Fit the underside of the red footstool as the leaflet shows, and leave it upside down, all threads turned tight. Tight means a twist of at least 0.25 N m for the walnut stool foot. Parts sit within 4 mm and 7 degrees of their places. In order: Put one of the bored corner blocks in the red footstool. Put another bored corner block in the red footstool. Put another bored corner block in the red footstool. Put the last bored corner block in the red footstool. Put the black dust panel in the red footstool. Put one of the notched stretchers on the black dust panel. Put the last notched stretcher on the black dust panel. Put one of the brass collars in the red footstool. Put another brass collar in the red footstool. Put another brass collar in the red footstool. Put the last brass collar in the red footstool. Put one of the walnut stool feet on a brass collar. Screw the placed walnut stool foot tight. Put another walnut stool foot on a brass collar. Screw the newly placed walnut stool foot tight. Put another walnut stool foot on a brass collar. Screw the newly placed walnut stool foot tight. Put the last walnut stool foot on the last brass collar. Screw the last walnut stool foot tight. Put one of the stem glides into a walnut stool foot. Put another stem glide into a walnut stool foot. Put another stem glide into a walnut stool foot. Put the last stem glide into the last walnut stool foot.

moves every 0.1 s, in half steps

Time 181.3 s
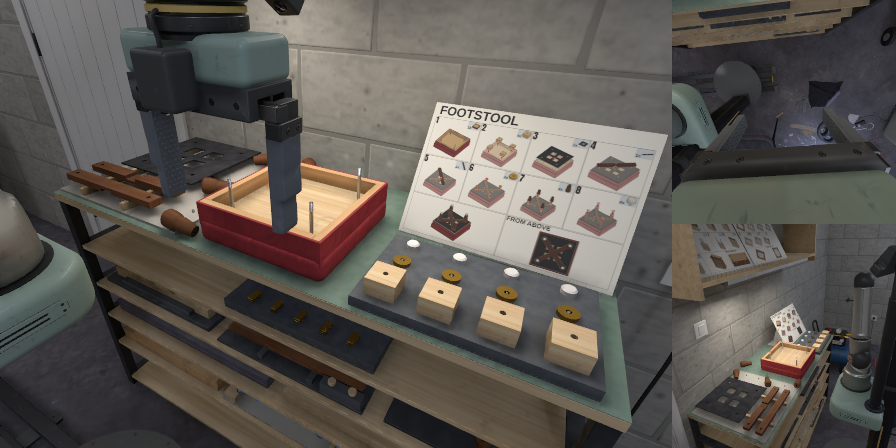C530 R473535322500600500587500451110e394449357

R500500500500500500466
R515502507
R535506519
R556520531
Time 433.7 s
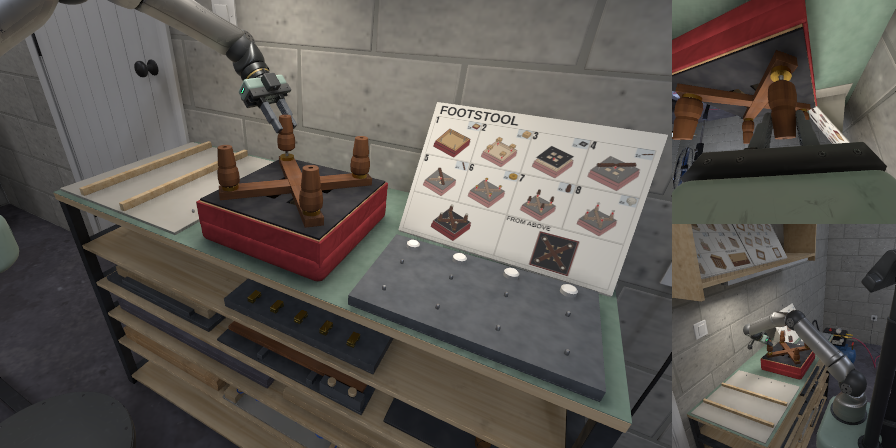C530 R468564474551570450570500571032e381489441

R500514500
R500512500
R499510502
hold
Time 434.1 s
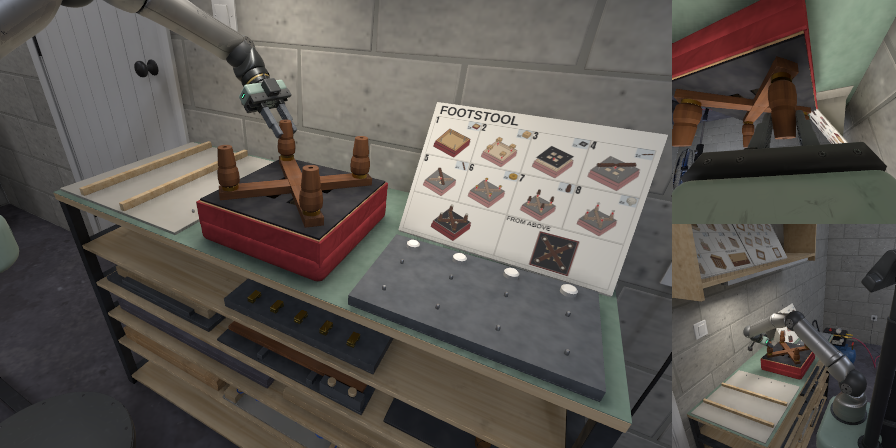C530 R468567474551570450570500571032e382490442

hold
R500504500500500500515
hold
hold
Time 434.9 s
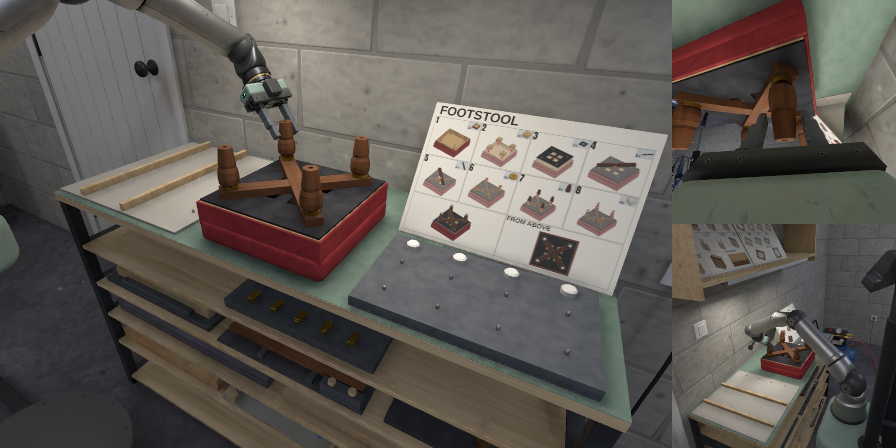C530 R467567475548575454569500573047e383488438

R501504503532472541500e537476420
R498504504528458544500
R499502502525444545500
R497502503521432549500
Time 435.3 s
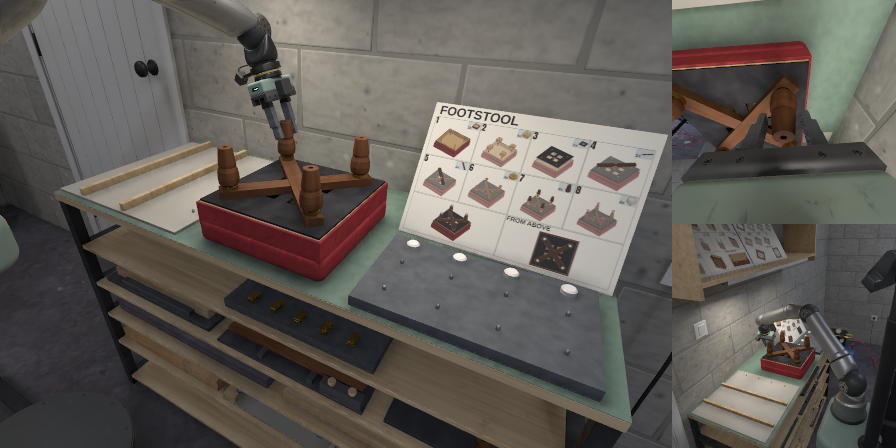C530 R467568475526596486542501591047e392485421

R497504503513418552500
R497504501507428541500
R498504499505462522500
hold
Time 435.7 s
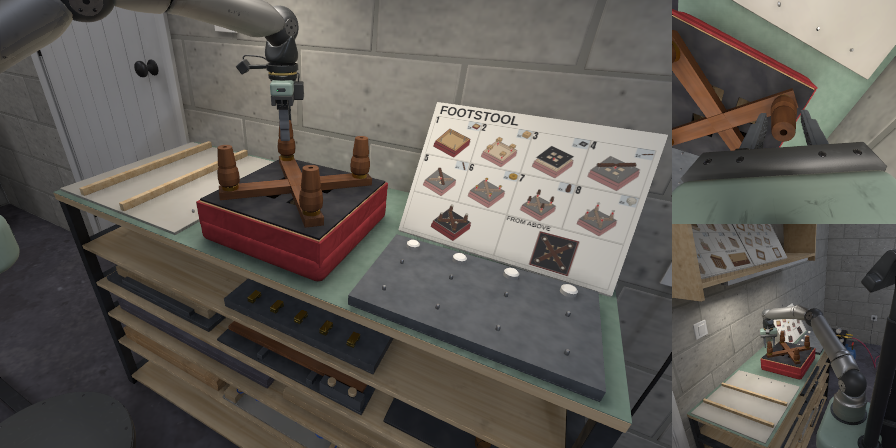C530 R467569475500600500496500600047e401494414

R500500500500500500500
hold
R500500500500500500460
R500500500500500500460
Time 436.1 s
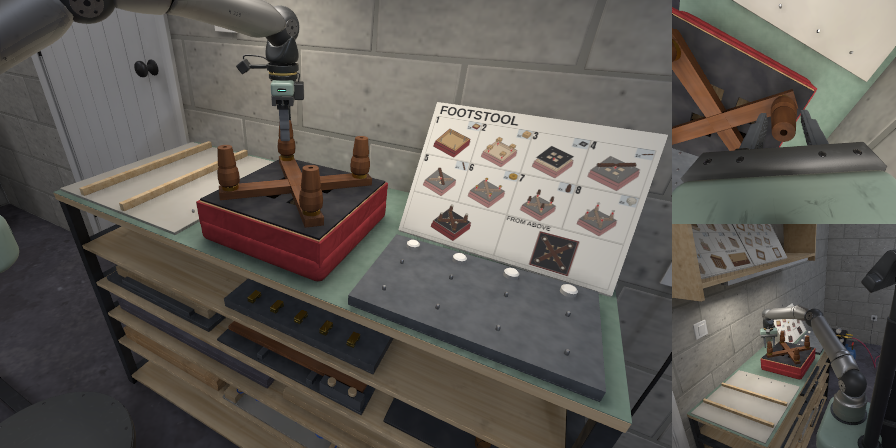C530 R467569475500600500495500600039e402495414

R500500500500500500461
hold
R500500500500514500500
R500500500500540500500
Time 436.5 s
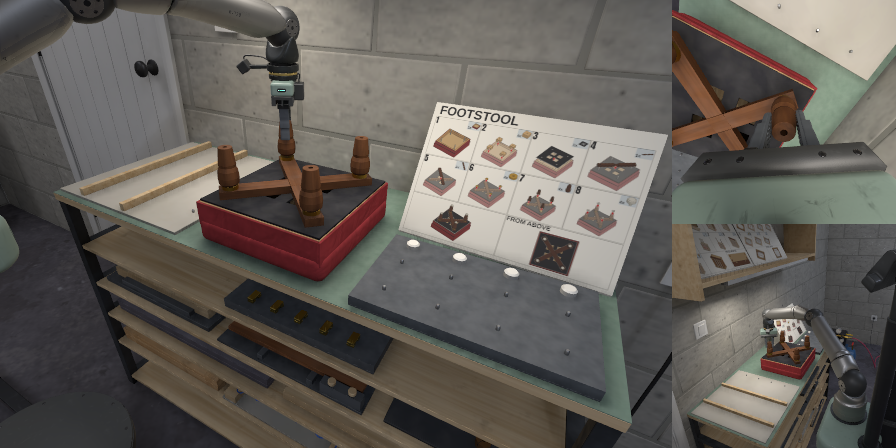C530 R467569475500600500500500600033e401494415

R500500500500568500500
R500500500500588500500
R500500500500598500500
R502500501500602500500
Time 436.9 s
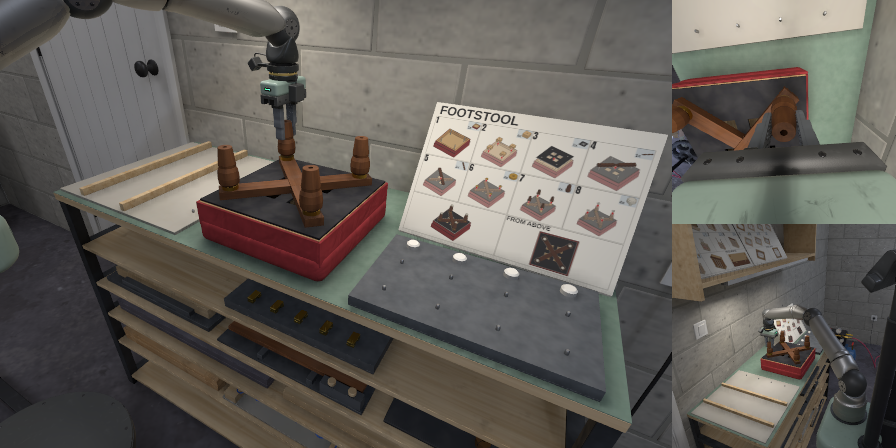C530 R467569475500600500559500581033e399493417

R501500503500604500500
R501500503500604500500
R501500503500602500500e492496512
R502500501500602500500
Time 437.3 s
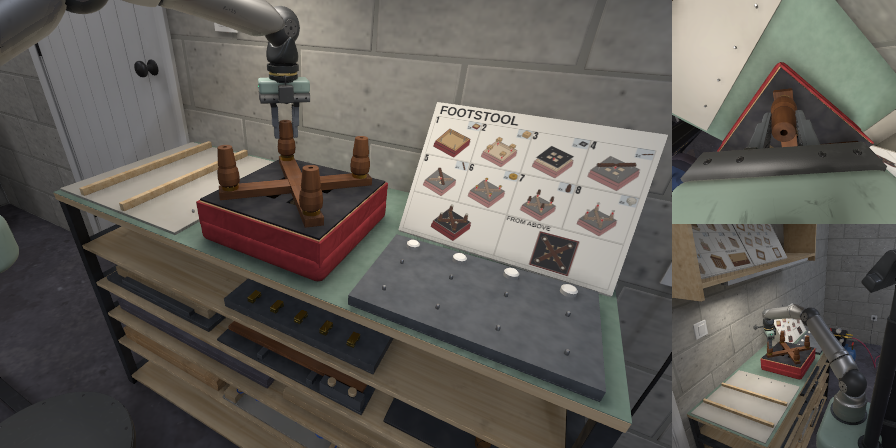C530 R467569475500600500599500514033e397491421

R502500501500604500500
R501500503498604499500
R501500503498602499500
R502500501501602498500
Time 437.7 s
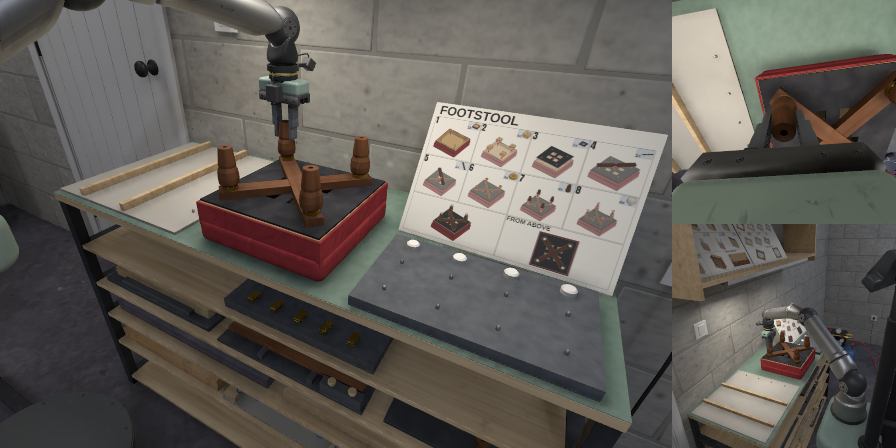C530 R467569475500600500579500439033e395491424

R502500501501604498500
R502500501501604498500
R502500501501602498500
R502500501498602499500
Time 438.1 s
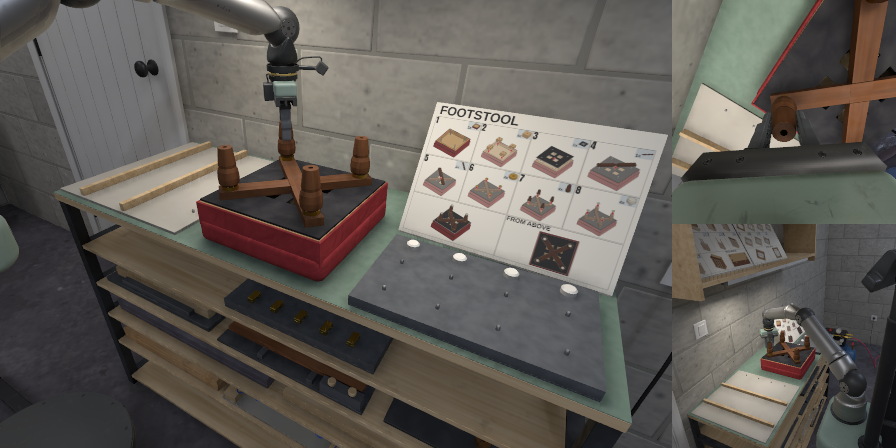C530 R467569475500600500511500401033e392490428

R502500501500604500500
R502498501498604499500
R502498501498602499500
R502498501498602499500
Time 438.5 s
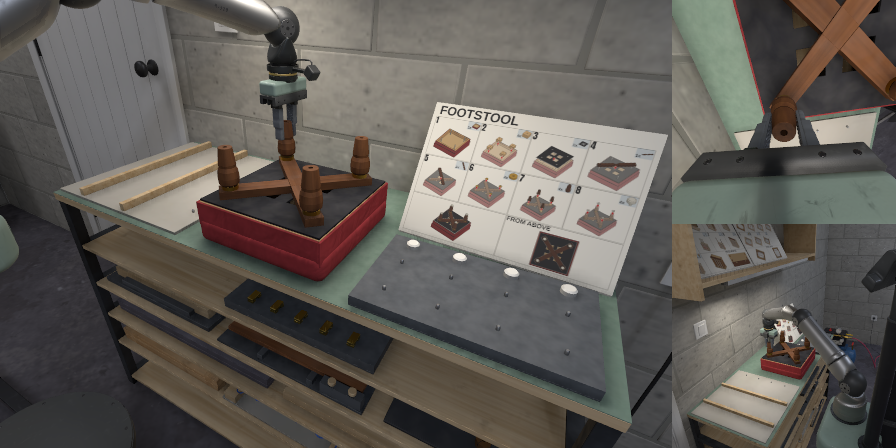C530 R467569475500600500436500423033e390490432

R502498501498604499500e492504512
R502498501500604500500
R502498501500602500500
R502498501500602500500
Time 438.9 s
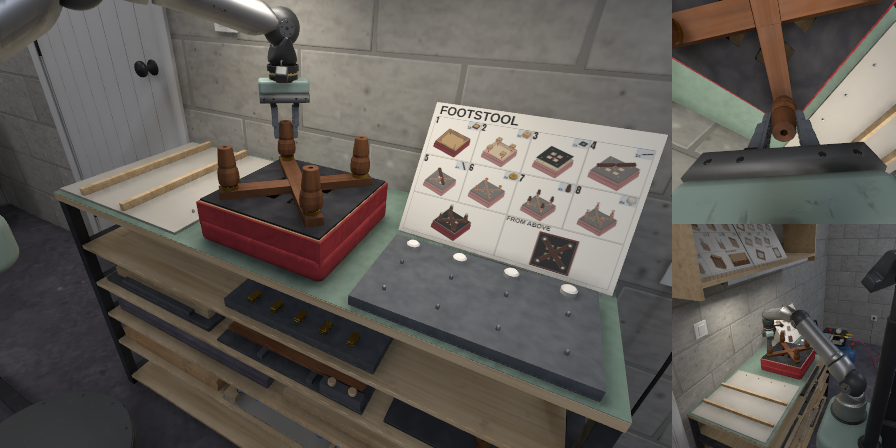C530 R467569475500600500400500492033e388491436

R502498501500594500500
R502498501500576500500
R500498500500550500500
R500498500500522500500
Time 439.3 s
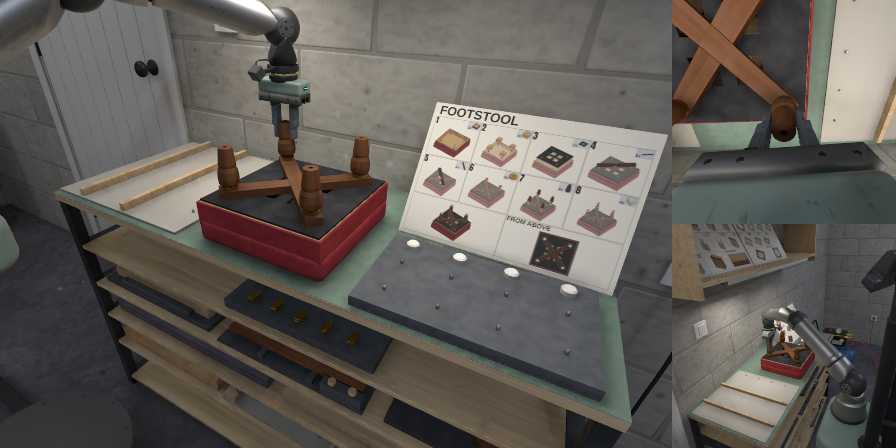C530 R467569475500600500412500548033e386492438

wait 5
R499496502
hold
hold
R499496502500500500510
hold
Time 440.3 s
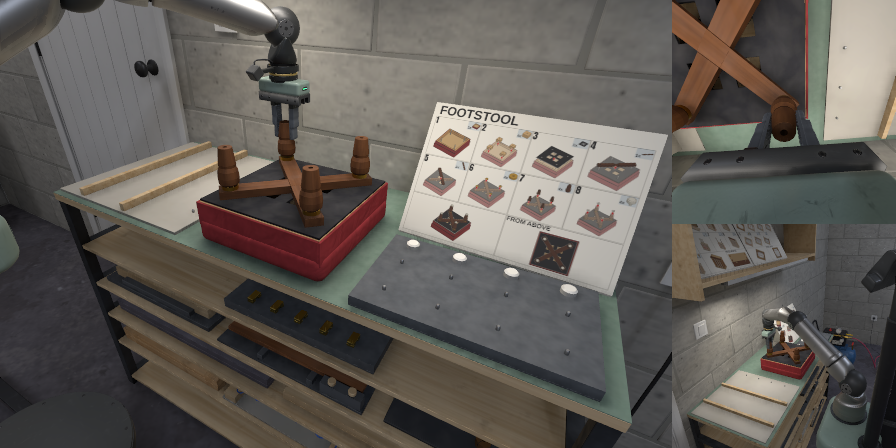C530 R467569475500600500413500550033e386492439

hold
hold
R501502498500484500500
R501502498500448500500
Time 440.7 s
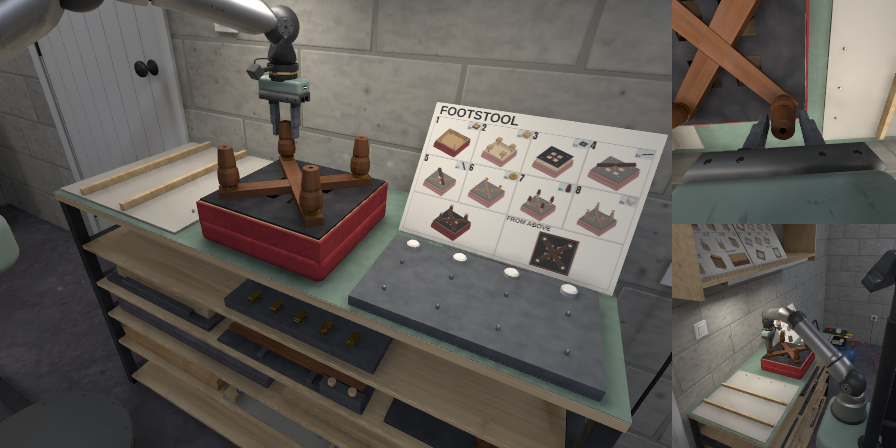C530 R467568476500600500411500545043e386492438

R500502500500420500500
R500500500500406500500
R498500499500398500500
R501500498500396500500
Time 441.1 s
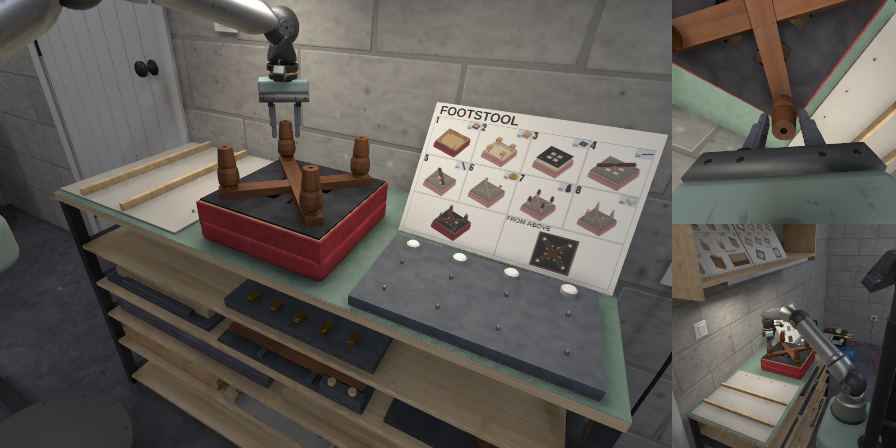C530 R466569476500600500403500477043e388491435

R500500500500396500500
R500500500500398500500
R500498500500398500500
R500500500500398500500
